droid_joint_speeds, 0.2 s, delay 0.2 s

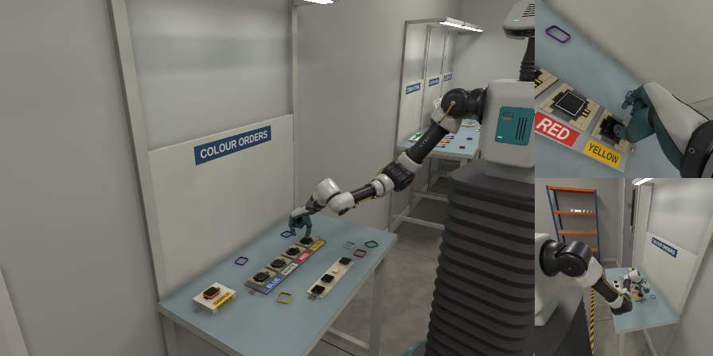R joints 9 30 77 -5 -75 75, 416 -543 40, 1 1 -100, 25 -97 -1, 22, tips 14 21 124, 15 73 125, 7 43 74, -10 40 66, -21 39 59. Torso joints 447. Base. Camera 1294 311 694, -61 -72 -33, -76 65 -4

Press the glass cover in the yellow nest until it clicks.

[-0.01, 0.05, 0.12, 0.05, -0.11, -0.02, 0.75, 0.000, 0.000, 0.000, 0.000, 0.000, 0.000, 0.000, 0.000, 0.000, 0.000, 0.000, 0.000, 0.000, 0.000, 0.000, 0.000, 0.000, 0.000, 0.00]
